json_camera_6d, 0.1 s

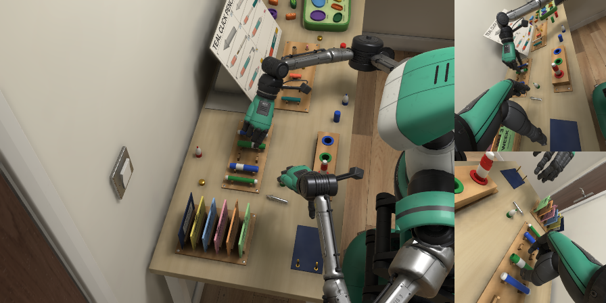R 90 -41 1603, -19 57 80, -21 78 -60, 23, tips 15 20 125, 15 73 126, 6 44 74, -10 40 66, -22 39 60. L 195 114 1377, 7 62 78, 30 74 -61, 96, tips 15 12 123, 21 -106 124, 4 -106 125, -13 -107 122, -28 -104 102. Base. Camera 1298, -6 -62 -78
{"right": {"position": [0.090, -0.041, 1.603], "rotation": [0.959, 0.280, 0.033, -0.206, 0.775, -0.597], "gripper": 0.023, "thumb": [0.015, 0.020, 0.125], "index": [0.015, 0.073, 0.126], "middle": [0.006, 0.044, 0.074], "ring": [-0.010, 0.040, 0.066], "little": [-0.022, 0.039, 0.060]}, "left": {"position": [0.195, 0.114, 1.377], "rotation": [0.951, -0.276, 0.139, 0.302, 0.736, -0.606], "gripper": 0.096, "thumb": [0.015, 0.012, 0.123], "index": [0.021, -0.106, 0.124], "middle": [0.004, -0.106, 0.125], "ring": [-0.013, -0.107, 0.122], "little": [-0.028, -0.104, 0.102]}, "base": [0.000, 0.000, 0.000]}

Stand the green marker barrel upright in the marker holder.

{"right": {"position": [0.090, -0.039, 1.606], "rotation": [0.959, 0.283, 0.029, -0.210, 0.775, -0.597], "gripper": 0.021, "thumb": [0.015, 0.023, 0.125], "index": [0.015, 0.069, 0.126], "middle": [0.006, 0.044, 0.074], "ring": [-0.010, 0.040, 0.066], "little": [-0.021, 0.039, 0.060]}, "left": {"position": [0.195, 0.114, 1.377], "rotation": [0.951, -0.276, 0.138, 0.302, 0.736, -0.606], "gripper": 0.096, "thumb": [0.015, 0.012, 0.123], "index": [0.021, -0.106, 0.124], "middle": [0.004, -0.106, 0.125], "ring": [-0.013, -0.107, 0.122], "little": [-0.028, -0.104, 0.102]}, "base": [0.000, 0.000, 0.000]}
